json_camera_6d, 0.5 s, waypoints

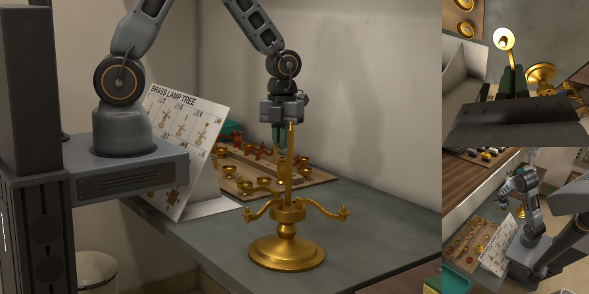R 145 -10 1308, 0 98 22, 89 10 -44, 6. Base. Camera 533, 1 -96 -28
{"arm": {"position": [0.145, -0.010, 1.308], "rotation": [0.450, -0.193, 0.872, 0.893, 0.100, -0.439], "gripper": 0.006}, "base": [0.000, 0.000, 0.000]}

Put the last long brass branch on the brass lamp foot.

{"arm": {"position": [0.150, 0.039, 1.178], "rotation": [0.682, -0.204, 0.702, 0.731, 0.194, -0.654], "gripper": 0.000}, "base": [0.000, 0.000, 0.000]}
